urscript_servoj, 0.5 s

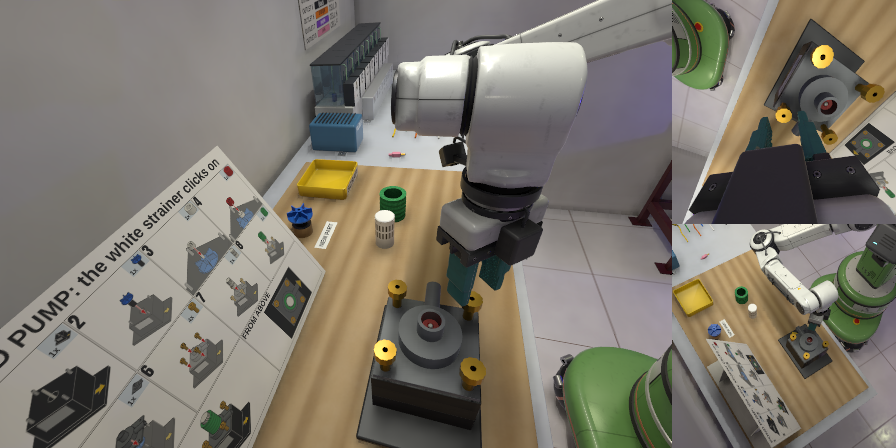R joints 36 64 -88 126 -111 106 139, 614 153 167, 0 0 -100, 80 60 0, 39. Torso joints 452. Base. Camera 691 446 494, 23 -74 -63, -97 -21 -10
servoj([0.6356, 1.1135, -1.5338, 2.1957, -1.9299, 1.8563, 2.4291])
rq_move(149)
set_torso([0.452])
set_base([0.000, 0.000, 0.0000])

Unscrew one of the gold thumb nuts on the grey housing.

servoj([0.6410, 1.1961, -1.6723, 2.1720, -1.9357, 1.6990, 2.4552])
